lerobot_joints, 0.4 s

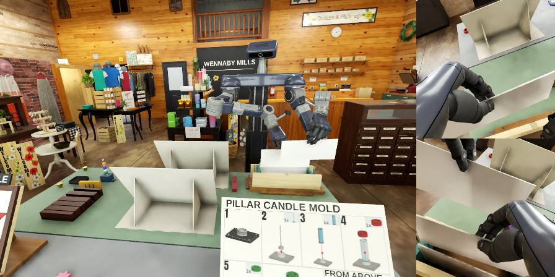R joints 11 85 -102 108 35 -72 117, 434 92 1065, 6 36 -93, 100 0 6, 0, tips 14 41 124, 24 53 125, 6 53 125, -10 43 56, -22 42 51. L joints 31 42 -29 110 33 -101 30, 514 175 1143, 3 -34 -94, -100 -7 -1, 0, tips 15 -42 124, 23 -54 125, 6 -53 125, -10 -43 56, -22 -42 51. Torso joints 697. Base. Camera 1434 -184 1446, -94 -13 -30, -13 99 -3
{"right_j1.pos": 11.2, "right_j2.pos": 84.6, "right_j3.pos": -102.1, "right_j4.pos": 108.5, "right_j5.pos": 34.8, "right_j6.pos": -72.2, "right_j7.pos": 116.8, "right_grip.pos": 0, "right_thumb_x.pos": 14.2, "right_thumb_y.pos": 41.5, "right_thumb_z.pos": 123.8, "right_index_x.pos": 24.4, "right_index_y.pos": 52.9, "right_index_z.pos": 124.7, "right_middle_x.pos": 5.6, "right_middle_y.pos": 53.2, "right_middle_z.pos": 125.2, "right_ring_x.pos": -9.9, "right_ring_y.pos": 43.2, "right_ring_z.pos": 56.1, "right_little_x.pos": -22.0, "right_little_y.pos": 42.3, "right_little_z.pos": 50.8, "left_j1.pos": 30.6, "left_j2.pos": 41.8, "left_j3.pos": -28.6, "left_j4.pos": 109.7, "left_j5.pos": 33.3, "left_j6.pos": -101.5, "left_j7.pos": 29.7, "left_grip.pos": 0, "left_thumb_x.pos": 15.5, "left_thumb_y.pos": -42.0, "left_thumb_z.pos": 123.9, "left_index_x.pos": 23.2, "left_index_y.pos": -53.8, "left_index_z.pos": 125.1, "left_middle_x.pos": 6.3, "left_middle_y.pos": -53.3, "left_middle_z.pos": 125.2, "left_ring_x.pos": -10.0, "left_ring_y.pos": -42.9, "left_ring_z.pos": 56.2, "left_little_x.pos": -21.9, "left_little_y.pos": -41.7, "left_little_z.pos": 51.0, "t1.pos": 697.4, "forward.pos": 0.0, "left.pos": 0.0, "turn_left.pos": 0.0}

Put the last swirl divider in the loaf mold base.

{"right_j1.pos": 10.0, "right_j2.pos": 82.1, "right_j3.pos": -103.6, "right_j4.pos": 108.8, "right_j5.pos": 29.7, "right_j6.pos": -75.8, "right_j7.pos": 122.1, "right_grip.pos": 0, "right_thumb_x.pos": 20.2, "right_thumb_y.pos": 77.4, "right_thumb_z.pos": 103.8, "right_index_x.pos": 19.8, "right_index_y.pos": 36.8, "right_index_z.pos": 116.7, "right_middle_x.pos": 4.7, "right_middle_y.pos": 32.9, "right_middle_z.pos": 112.7, "right_ring_x.pos": -10.1, "right_ring_y.pos": 43.0, "right_ring_z.pos": 56.0, "right_little_x.pos": -21.5, "right_little_y.pos": 41.9, "right_little_z.pos": 51.1, "left_j1.pos": 30.6, "left_j2.pos": 41.8, "left_j3.pos": -28.6, "left_j4.pos": 109.7, "left_j5.pos": 33.3, "left_j6.pos": -101.5, "left_j7.pos": 29.8, "left_grip.pos": 0, "left_thumb_x.pos": 21.4, "left_thumb_y.pos": -78.9, "left_thumb_z.pos": 102.9, "left_index_x.pos": 19.1, "left_index_y.pos": -34.5, "left_index_z.pos": 115.8, "left_middle_x.pos": 4.5, "left_middle_y.pos": -34.8, "left_middle_z.pos": 113.6, "left_ring_x.pos": -10.1, "left_ring_y.pos": -43.1, "left_ring_z.pos": 56.1, "left_little_x.pos": -21.5, "left_little_y.pos": -41.7, "left_little_z.pos": 50.9, "t1.pos": 697.4, "forward.pos": 0.0, "left.pos": 0.1, "turn_left.pos": 0.0}
